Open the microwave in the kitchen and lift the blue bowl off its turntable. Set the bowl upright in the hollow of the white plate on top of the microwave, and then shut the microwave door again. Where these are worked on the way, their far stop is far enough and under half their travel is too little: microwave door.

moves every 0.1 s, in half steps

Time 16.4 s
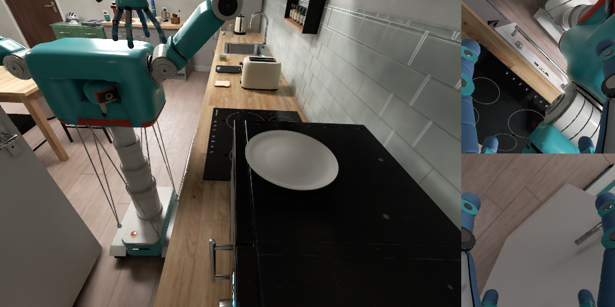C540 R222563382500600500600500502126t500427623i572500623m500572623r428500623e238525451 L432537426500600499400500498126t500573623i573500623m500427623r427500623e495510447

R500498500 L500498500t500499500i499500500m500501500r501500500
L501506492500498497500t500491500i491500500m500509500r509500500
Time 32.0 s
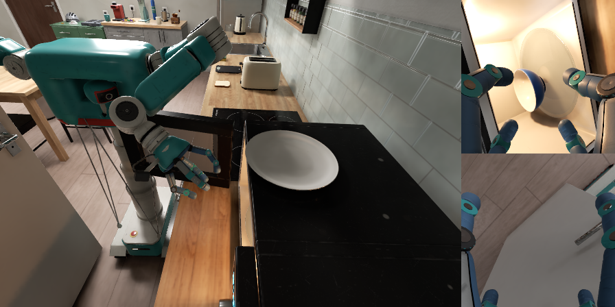C540 R222563382500600500600500502126t500427623i572500623m500572623r428500623e238525451 L491589332576558472437558448064t500539623i539500623m500461623r461500623e487533404

R501488502e506484501 Le499494498
R500482503e508474501 L500500503e499488496
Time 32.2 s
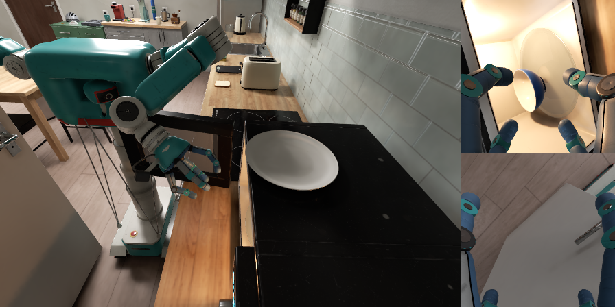C540 R222562382500600500600500502126t500427623i572500623m500572623r428500623e239524451 L491589332576558472437558448064t500539623i539500623m500461623r461500623e487532404

R498476501e506468501 Le499486493
R498472501e506466501 Le499486493
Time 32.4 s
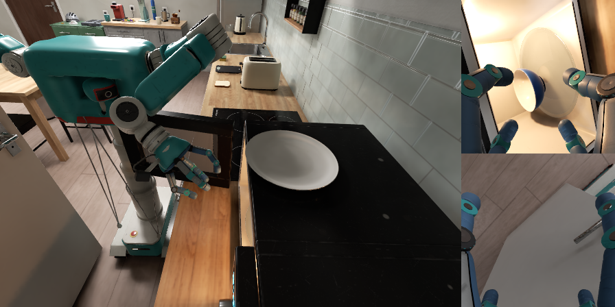C540 R222560382500600500600500502126t500427623i572500623m500572623r428500623e240520451 L491589332577558472437558448064t500539623i539500623m500461623r461500623e487531403

R500466500e506460501 Le499482493
R500462503e506458501 Le498480491
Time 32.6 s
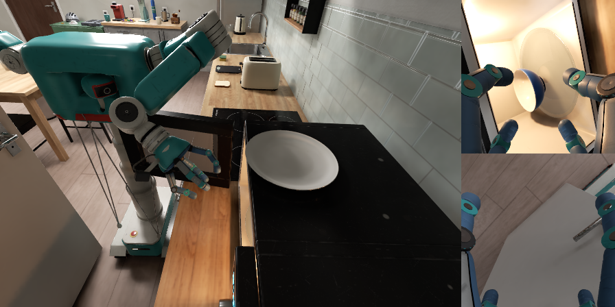C540 R222556382500600500600500502126t500427623i572500623m500572623r428500623e240516451 L491589332577558472437558448064t500539623i539500623m500461623r461500623e487529402

R500458503e506456501 Le497478490
R500458503e506456501 Le497478490
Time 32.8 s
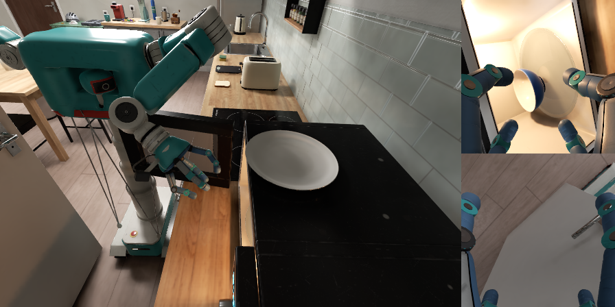C540 R222552382500600500600500502126t500427623i572500623m500572623r428500623e241511451 L491589332576558472437558448064t500539623i539500623m500461623r461500623e486526401

R500456500e506454501 Le500480490
R500456500e504452499 Le498478488
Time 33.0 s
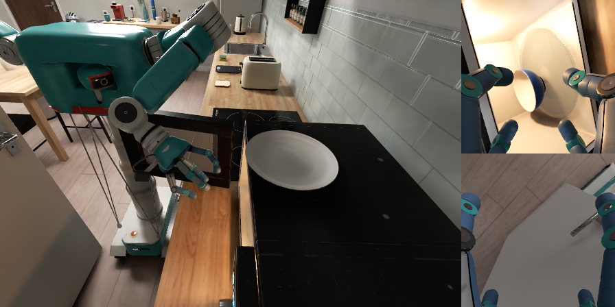C540 R222547382500600500600500502126t500427623i572500623m500572623r428500623e242506451 L491589332577558472437558448064t500539623i539500623m500461623r461500623e486524400

R501456502e504452499 Le496476488
R500458503e504454502 L500498503e497478490
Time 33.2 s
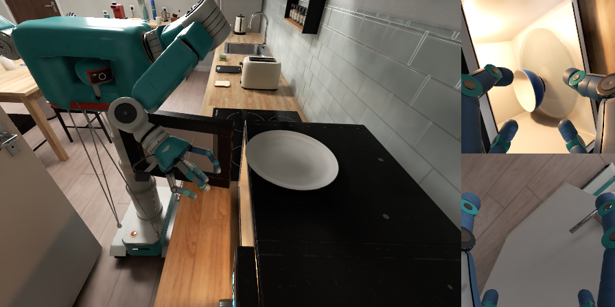C540 R222543382500600500600500502126t500427623i572500623m500572623r428500623e242501451 L491589332577558472437558448064t500539623i539500623m500461623r461500623e485522398

R500460503e503456500 Le497480490
R500462503e503460500 Le495482491
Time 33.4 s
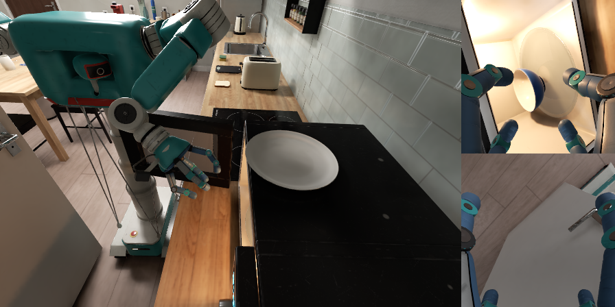C540 R222539382500600500600500502126t500427623i572500623m500572623r428500623e242496451 L491589332577558472437558448064t500539623i539500623m500461623r461500623e485519397

R498468501e504466499 Le498484491
R498474501e504472499 L500496503501500502500e499488496
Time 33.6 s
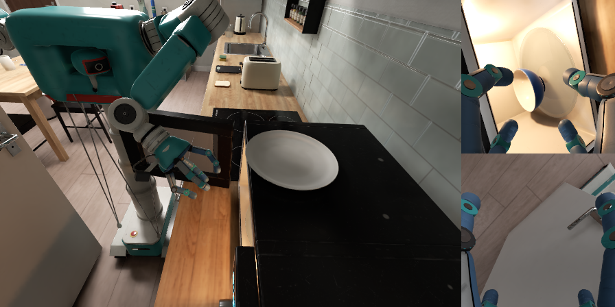C540 R222535382500600500600500502126t500427623i572500623m500572623r428500623e243492451 L491589332577558472437558448064t500539623i539500623m500461623r461500623e484518396

R501478502e504476499 Le500490497
R500484503e503482500
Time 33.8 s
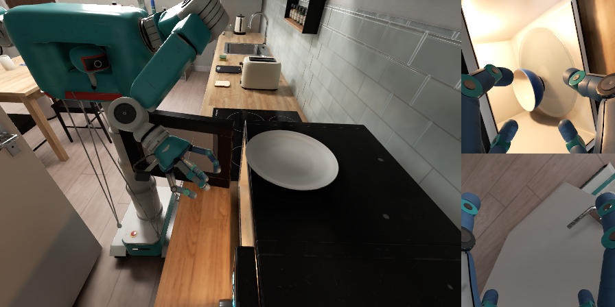C540 R222533382500600500600500502126t500427623i572500623m500572623r428500623e243490451 L491589332576558472437558448064t500539623i539500623m500461623r461500623e484517396

R500490503e503490500
Re503496500
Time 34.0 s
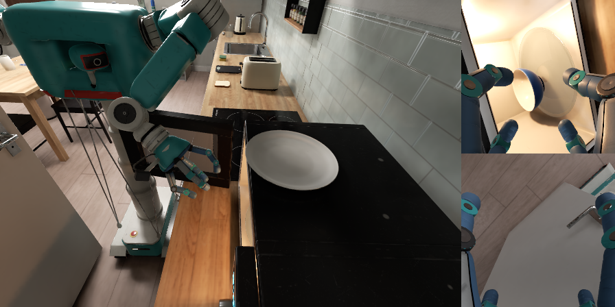C540 R222532382500600500600500502126t500427623i572500623m500572623r428500623e244488451 L491589332576558472437558448064t500539623i539500623m500461623r461500623e484516395

hold
hold
